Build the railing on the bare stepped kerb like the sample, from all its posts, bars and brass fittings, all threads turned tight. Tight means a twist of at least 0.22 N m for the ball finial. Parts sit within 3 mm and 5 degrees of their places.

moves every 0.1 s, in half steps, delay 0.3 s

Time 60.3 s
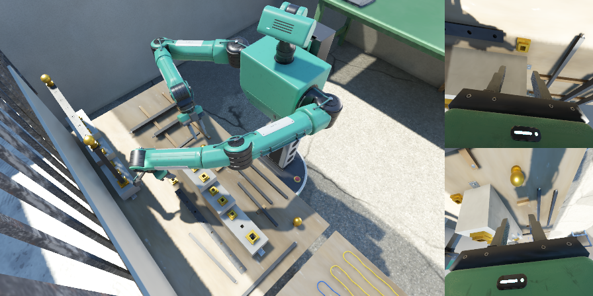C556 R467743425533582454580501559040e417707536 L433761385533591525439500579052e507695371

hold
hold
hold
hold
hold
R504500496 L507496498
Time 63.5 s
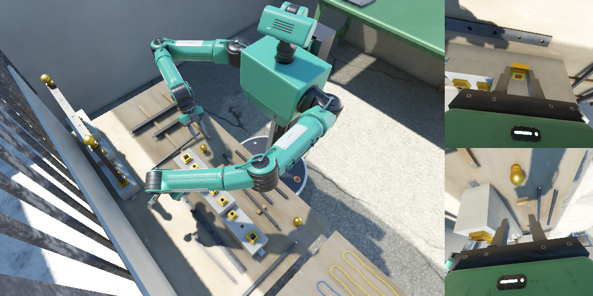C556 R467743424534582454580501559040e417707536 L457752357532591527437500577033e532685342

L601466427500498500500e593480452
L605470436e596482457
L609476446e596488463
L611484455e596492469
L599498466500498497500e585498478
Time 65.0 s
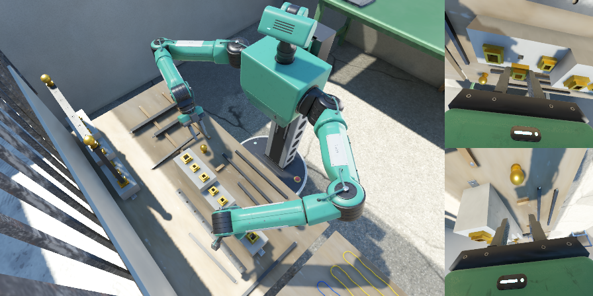C556 R467743424533582454580501559040e417707536 L512755325532591527435500576033e584681320

hold
L497498503
hold
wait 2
R518492484 L501516501
R535486464 L501532501
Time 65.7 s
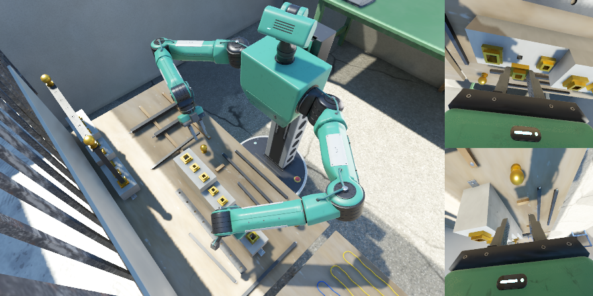C556 R467743424533582454580501559040e417707536 L511755325532591527435500576033e583681320

R554490441 L503532500
R567500426 L503524500
R576508420e497508376 L501518501
R578512417e506506372 L501512501
R581512414e515512370 L500506503
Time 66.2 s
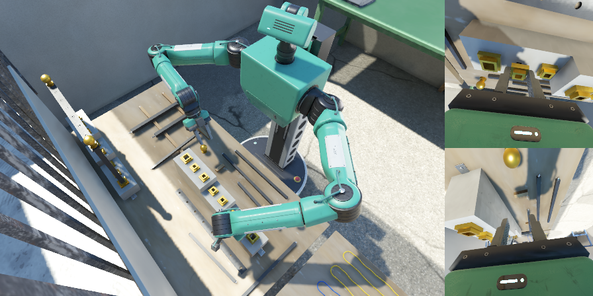C556 R478742412533582454580501560040e414708517 L511761325532591527435500576033e583684320

R581516414e527512370 L501502501500500500510
R580518416e535510375
R580518413
R578518414 L500496503
R577520416 L502492504
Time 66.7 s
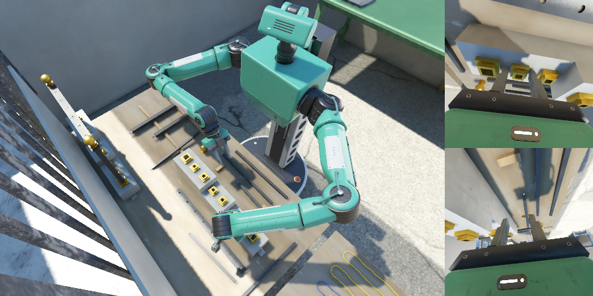C556 R497746390533582454580501559040e417709488 L511764325532591527435500576043e582685319

R576522417 L502470504
R573524420 L503450500499500501500
R564524433 L515452481492500509500e530476500
R554524444 L531468458485500516500e558478499
R538524459 L548484433479500526500e591492499
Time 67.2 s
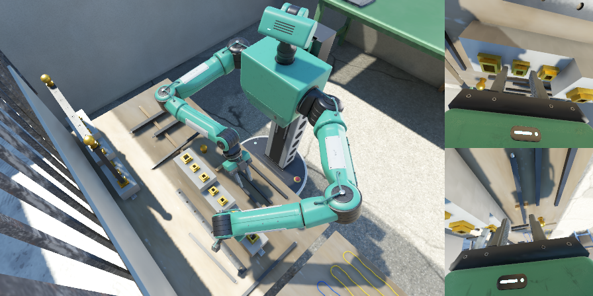C556 R518752366533582454580500559040e432713457 L511760325532591527435500576043e583684320

R524524473 L560498414470500535497e618510502
R511514488 L565506405465500541500e632520510
L561510407464500540500e627526518
L554514417468500535500e607530522
L548516430474500528500
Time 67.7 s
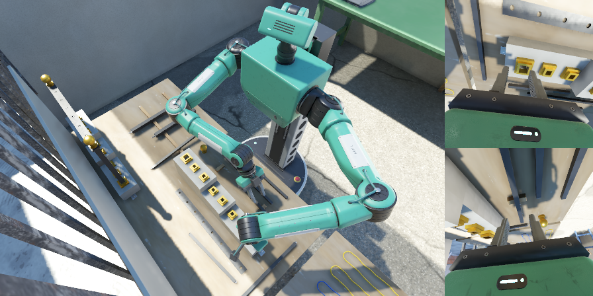C556 R530759353533582454581500559040e445717443 L525755305505600505435499576040e612682320

L535522450482500519500
L523524469488500513500
L509514487
R500498503
hold
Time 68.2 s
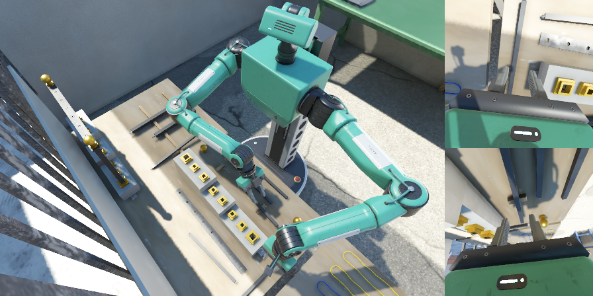C556 R529759353533582454581501559040e445718443 L536761287480597484436499576040e633689326

L500498503
hold
hold
R499498504
hold
hold
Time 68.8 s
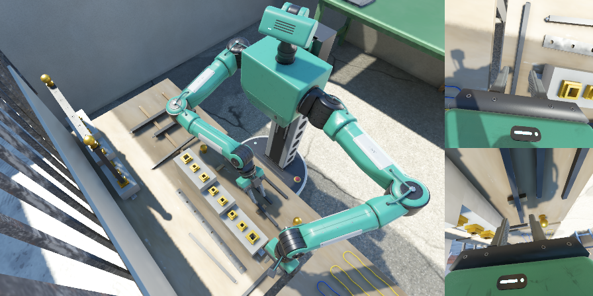C556 R529759353533582454581501559040e445718443 L536762287480597484435500576040e634690326

hold
R500524503500500500490
R499550504
R500558506
R500554503
R500546503
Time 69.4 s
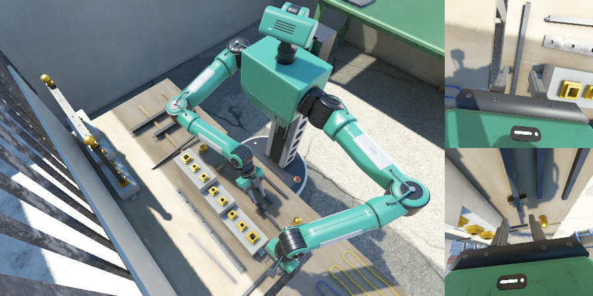C556 R529763353533582454581501559030e445721444 L536762287480597484435500576040e634690326

R500538503
R500522503
hold
hold
R500496503500500500470
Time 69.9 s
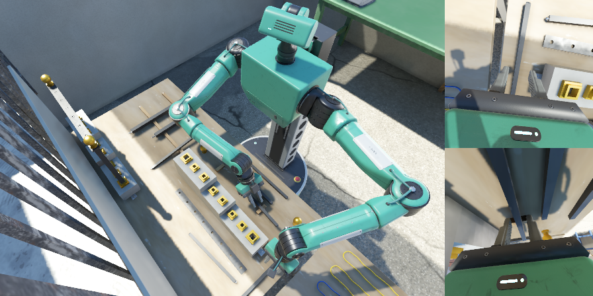C556 R529776353533582454581500559030e446727445 L536762287480597484435500576040e633690326

hold
R500498503
hold
hold
hold
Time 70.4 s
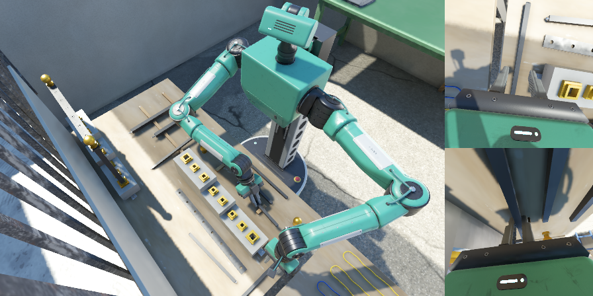C556 R529776353534582454581500559011e446727445 L536762287480597484435500576040e634690326

R500472503e496480496
R500442503499498501500
R494418503494490513500
R488410508491480527500
R476408511490472537500
R467412513488466543500
R457416515491464546500
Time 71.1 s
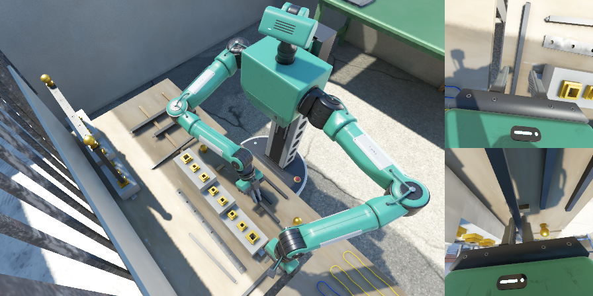C556 R528764354530583453577508563011e445720444 L536762287480597484435500576040e634690326

R453422516494464548500
R450432519495464547500
R447438519498464547500
R444442519501464547500
R444444519504464547500
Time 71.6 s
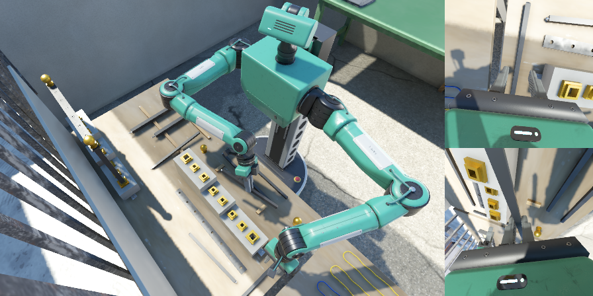C556 R517742357509588453542539582011e443693442 L536762287480597484435500576040e634690326

R441444520506462546500
R442446522508464545500
R437446524511464545500
R433446526513464545500
R430444526516464545500
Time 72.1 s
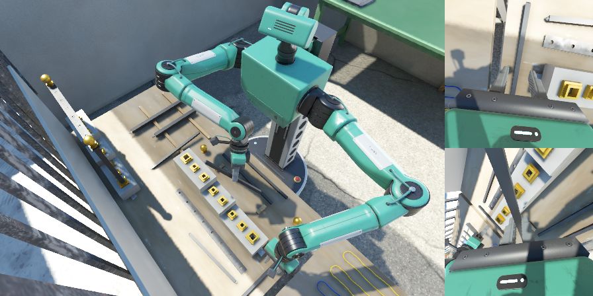C556 R502727362486588455491544589011e442673448 L536762287480597484435500576040e634690326

R430444526518466543500
R430446526516470539500
R435452524516474533500
R444468522514480526500
R458484519511488518500
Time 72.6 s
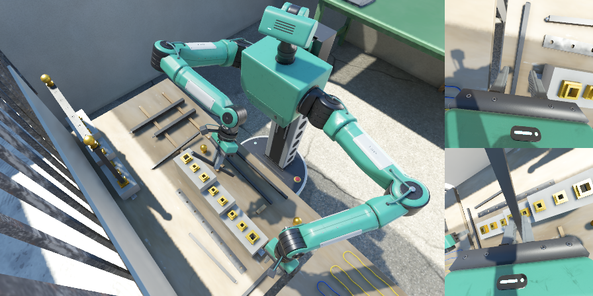C556 R481712369463584460445514582011e440655459 L536762287480597484435500576040e634690326

R478494512505494510500
hold
hold
hold
R500496503496500504500
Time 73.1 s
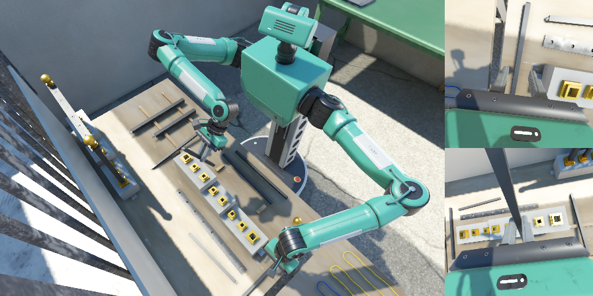C556 R472708372455581462435499576011e439652464 L536762287480597484435500576040e634690326

R499494501488500513500
R499494499482500519500
R500494500481500521500
R500494500481500521500
R497494500481500521500
R499492501482500519500
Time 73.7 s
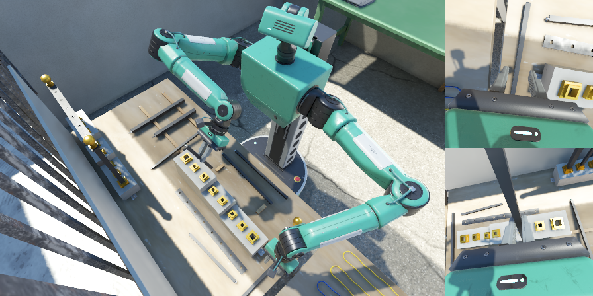C556 R472707372447572455435499576011e441649464 L536762287480597484435500576040e634690326

R499492501484500521500
R500496503487500518500e516490488
R502502504
R500506503
R500508503
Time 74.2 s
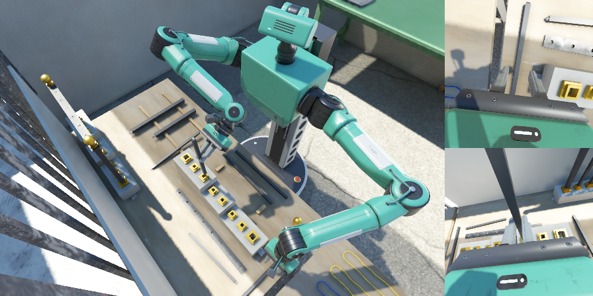C556 R471706371436554445435499576011e443647462 L536762287480597484435500576040e634690326

R500508503
R502506504
R502506504
R500508503
R499508504
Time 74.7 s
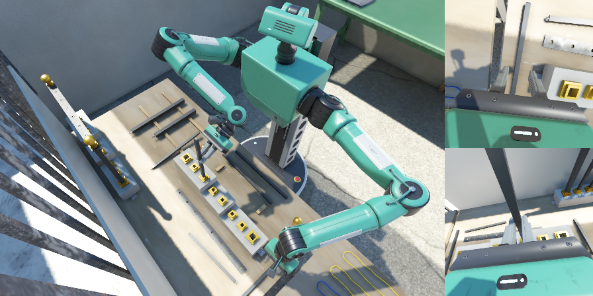C556 R471708371434550444435499576011e445647461 L536762287480597484435500576040e634690326

R499508504
R499508504
R502508504499500501500
R502508504
R502508504
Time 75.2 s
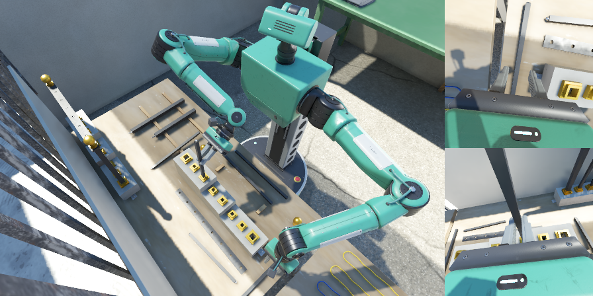C556 R471711371434550444435499576011e444649460 L536762287480597484435500576040e634690326

R500504503
R500502503
hold
hold
hold
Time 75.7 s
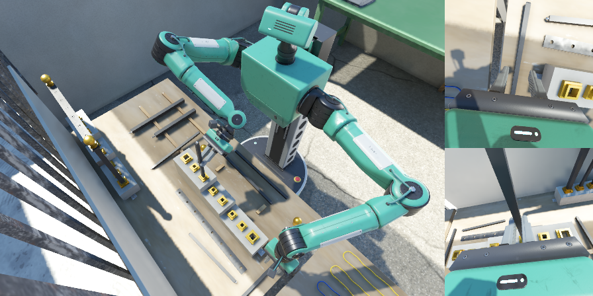C556 R471714371434549444435499576011e444650459 L536762287480597484435500576040e634690326

R502516504 L500522503499500501490
R500536503 L500548503
R500544503 L501558501
R500534503 L500554500
R500520506 L500546503
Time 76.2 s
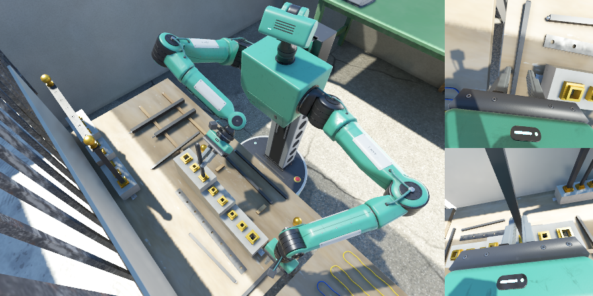C556 R471719371434549444435499576012e444653457 L536767287480596483435500576030e633691325

R502504504500500500524 L502536504
L502518504
R500498503
hold
L500498503500500500470
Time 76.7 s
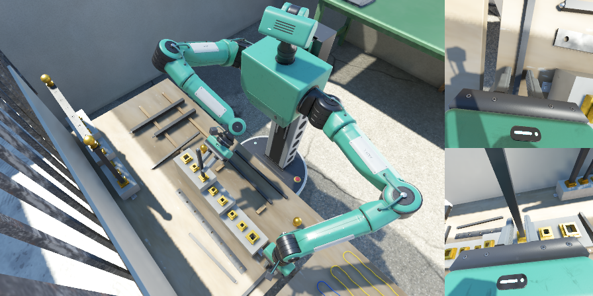C556 R471724371434550444435499576036e444655455 L536779287480596483435499576030e631694324

hold
hold
hold
R503496506
R516490518
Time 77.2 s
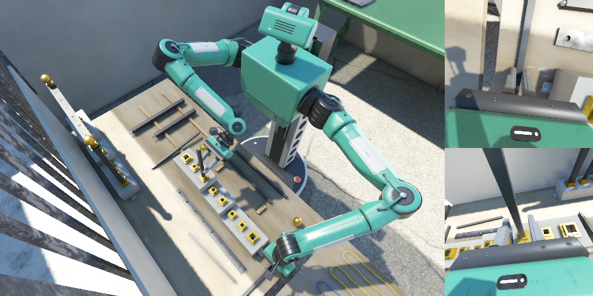C556 R471724371434550444435499576036e444655455 L536779287480596483435499576011e630694324

R530484530
R534484531
R528488526
R515492516
hold
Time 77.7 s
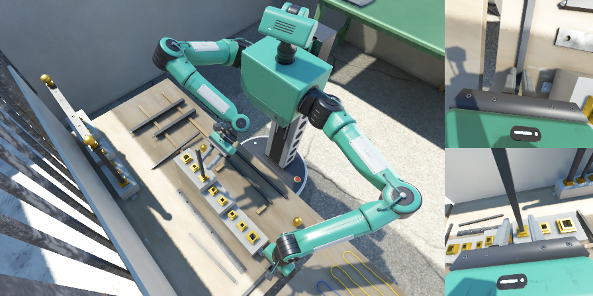C556 R476721375434550444435499576036e445653455 L536779287480596483435499576012e630694324

hold
R500498503
hold
hold
hold
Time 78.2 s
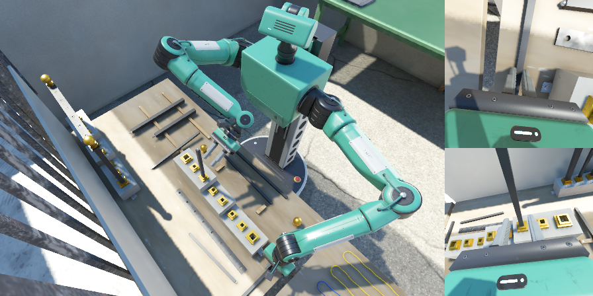C556 R478721377434550444435499576036e446652454 L536779287480596483435499576012e630694324

L500496503
Le491490498
hold
hold
hold
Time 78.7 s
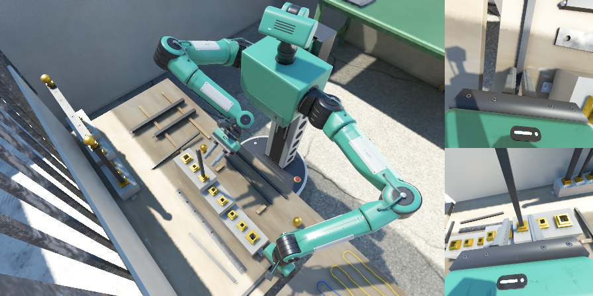C556 R478721377434550444435499576036e446652454 L536779287480596483435499576012e630694324

hold
hold
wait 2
R490498523503500494500 L500470503
R478500545508500488500 L497444506500498500500
R465510571515500484500 L487430520507490504500
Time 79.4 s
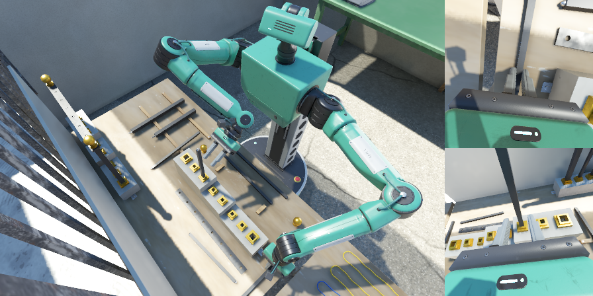C556 R478721377434550444435499576036e446652454 L536779287480596483435499576011e630693324

R456526593520500478504 L476426535515480508500
R451538601526500469500 L465424550522470512500
R448544607531500463500 L457424561529462513500
R448548613534500460500 L453430566535458513500
R451548613536500460500e451540634 L455434564536458511500
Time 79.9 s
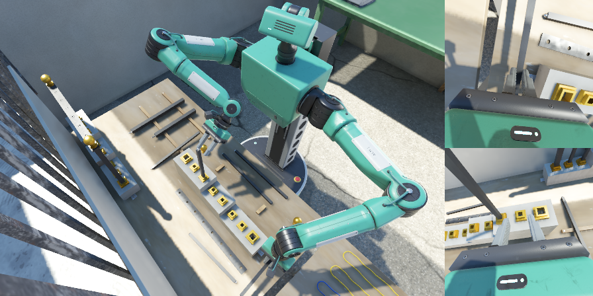C556 R470725394443566451435499576040e435653469 L533764292477597489427491568012e632690325

R453548611539500457500e463542629 L457438561537458510500
R454548612539500454500e474552623 L459440560539458508500
R453548611538500456500e484552613 L460442558538460505500
R451548613539500457500 L460442558538460503500
R454546612538500459500 L459442557540460501500
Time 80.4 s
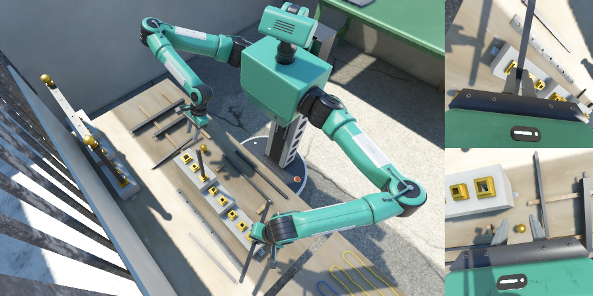C556 R455740427479596482434500575040e418667513 L520745310467594513409465522012e628686324

R454546612536500460500 L460444558541460500500e474480495
R452546608534500463500 L460442558541462497500
R452546605532500465500e506536549 L459440560542464492500
R459540592527500473500e506526535 L456440563542466492500
R464538578522500479500e505522527 L455438564542466492500
